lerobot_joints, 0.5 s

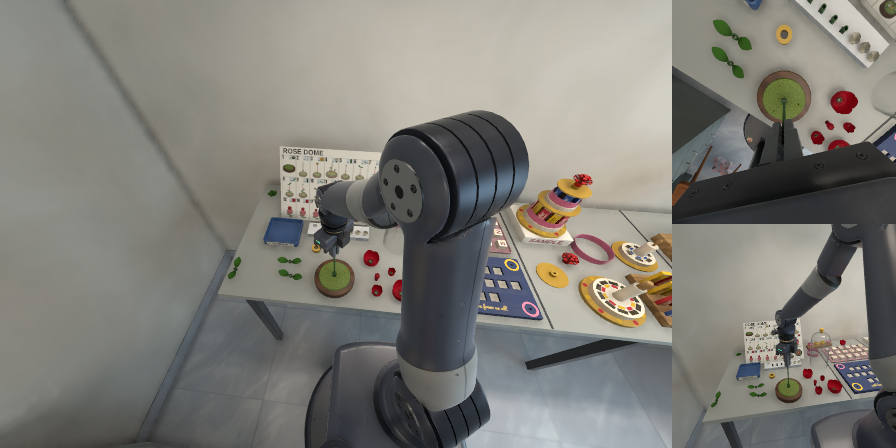R joints -31 30 100 0 50 -21, 401 205 183, 0 0 -100, 79 -62 0, 5. Torso joints 538. Base. Head 6 50. Camera 17 162 779, 63 6 -77, 10 -100 0
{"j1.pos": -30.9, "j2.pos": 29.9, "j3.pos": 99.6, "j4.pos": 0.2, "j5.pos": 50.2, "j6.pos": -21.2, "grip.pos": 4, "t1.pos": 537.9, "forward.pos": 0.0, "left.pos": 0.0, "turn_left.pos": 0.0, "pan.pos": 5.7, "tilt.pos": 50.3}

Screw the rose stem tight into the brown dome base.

{"j1.pos": -31.1, "j2.pos": 30.1, "j3.pos": 99.7, "j4.pos": -0.2, "j5.pos": 50.0, "j6.pos": 38.5, "grip.pos": 0, "t1.pos": 537.8, "forward.pos": 0.0, "left.pos": 0.0, "turn_left.pos": 0.0, "pan.pos": 5.7, "tilt.pos": 50.3}
